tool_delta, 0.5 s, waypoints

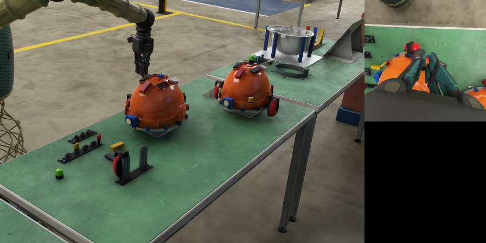R -147 662 1893, -4 100 -4, 78 5 63, 11. Base. Camera 875, 2 43 90, 100 -5 0

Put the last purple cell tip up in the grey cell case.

R431614503501498474489 B500500500
